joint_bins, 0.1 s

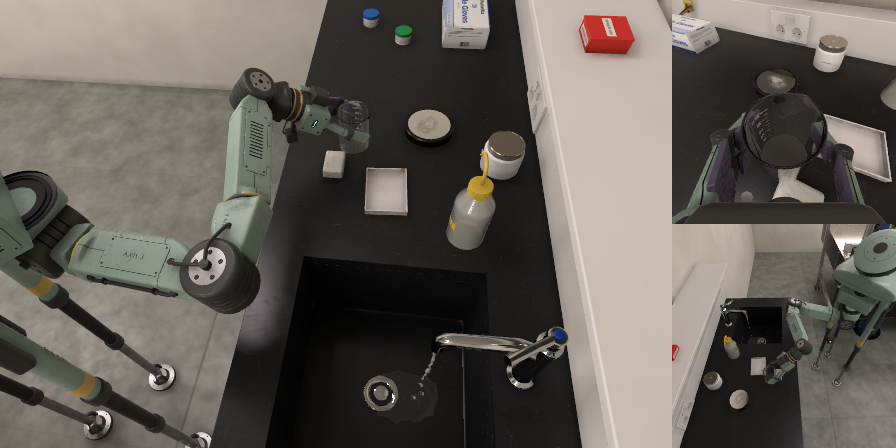R joints 62 98 -79 115 -131 82 -104, 846 -93 100, 77 -29 -57, -35 -94 0, 68. Torso joints 618. Camera 389 -674 796, 31 47 -82, 80 -60 -5

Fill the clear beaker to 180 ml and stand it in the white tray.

140 127 129 135 129 125 126 129 128
